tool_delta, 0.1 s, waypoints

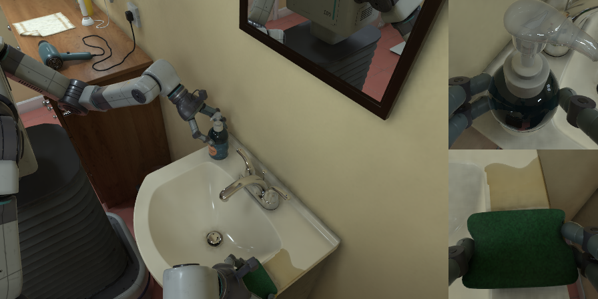R 69 708 261, 56 77 31, 49 0 -87, 77, tips 0 -52 146, 12 42 147, -12 44 147. L -27 648 690, 67 67 -31, -42 0 -91, 57, tips 0 39 145, 12 -35 147, -12 -36 146. Camera 735, 0 72 69, 100 0 0

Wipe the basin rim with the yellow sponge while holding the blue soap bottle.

R537505535500500500485t500503500i500497500m500496500 L500500500499500500486t500491499i500507499m500508499
